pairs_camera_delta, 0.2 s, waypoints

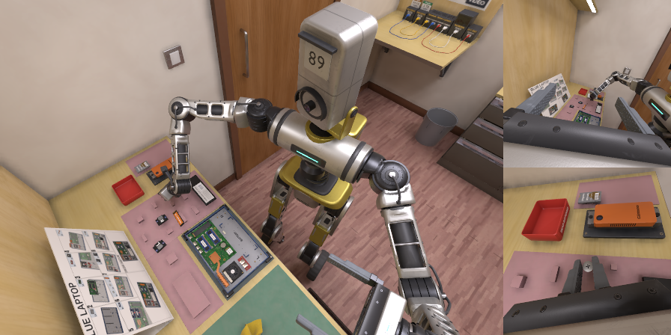R -385 96 1162, -57 11 82, 56 -68 48, 19. L 119 211 450, -81 -40 42, 58 -64 50, 110. Base. Camera 1020, -3 -60 -80

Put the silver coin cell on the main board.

R: position x=+21 y=+0 z=-34 rotation rx=+0.0 ry=+0.8 rz=+1.0 grip=-2 | L: position x=+0 y=+0 z=+0 | base forward=+0 left=+0 turn_left=+0.0
